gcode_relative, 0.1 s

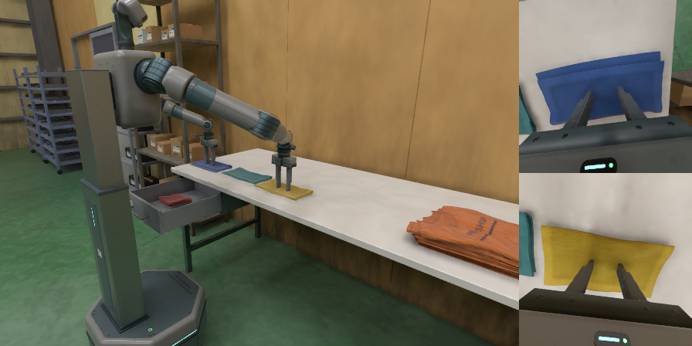R 617 -381 818, 0 0 -100, -2 -100 0, 56. L 628 270 818, 0 1 -100, 0 100 1, 58. Base. Camera -511 -1357 1356, 67 68 -30, 71 -70 -1

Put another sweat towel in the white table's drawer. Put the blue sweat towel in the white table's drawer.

T1 G91 G1 X0.5 Y-0.1 Z0.6 A0.0 B0.0 C0.0 S49.9
T2 G91 G1 X0.1 Y0.0 Z0.6 A0.0 B0.0 C0.0 S49.7
